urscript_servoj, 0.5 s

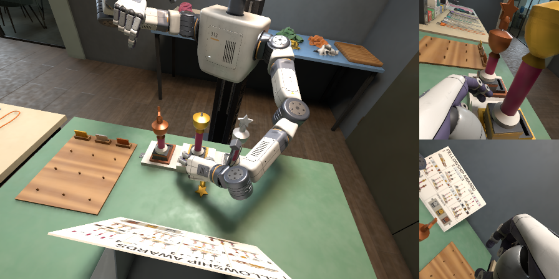R joints 96 47 -58 117 69 -81 28, 538 -129 1171, 40 -3 -92, 75 58 31, 22, tips 15 21 124, 15 73 126, 6 43 74, -10 40 66, -21 39 59. L joints 70 30 -77 45 140 -88 -39, 574 146 860, -68 -42 -60, -47 88 -8, 75, tips 15 -2 124, 24 -92 126, 7 -91 125, -10 -40 64, -21 -39 59. Torso joints 619. Base. Camera 1009 351 1417, -67 -26 -69, -46 88 12
servoj([1.6748, 0.8161, -1.0100, 2.0450, 1.1996, -1.4149, 0.4933]) # right
rq_move(198) # right
set_thumb([0.015, 0.021, 0.124]) # right
set_index([0.015, 0.073, 0.126]) # right
set_middle([0.006, 0.043, 0.074]) # right
set_ring([-0.010, 0.040, 0.066]) # right
set_little([-0.021, 0.039, 0.059]) # right
servoj([1.2230, 0.5293, -1.3511, 0.7851, 2.4512, -1.5329, -0.6804]) # left
rq_move(57) # left
set_thumb([0.015, -0.002, 0.124]) # left
set_index([0.024, -0.092, 0.126]) # left
set_middle([0.007, -0.091, 0.125]) # left
set_ring([-0.010, -0.040, 0.064]) # left
set_little([-0.021, -0.039, 0.059]) # left
set_torso([0.619])
set_base([0.000, 0.000, 0.0000])

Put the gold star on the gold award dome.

rq_move(197) # right
set_index([0.015, 0.072, 0.126]) # right
set_middle([0.006, 0.043, 0.073]) # right
set_little([-0.022, 0.039, 0.059]) # right
servoj([1.2618, 0.4544, -1.3436, 0.6017, 2.4401, -1.6324, -0.7248]) # left
rq_move(56) # left
set_thumb([0.015, -0.002, 0.125]) # left
set_middle([0.006, -0.091, 0.125]) # left
set_ring([-0.010, -0.040, 0.065]) # left
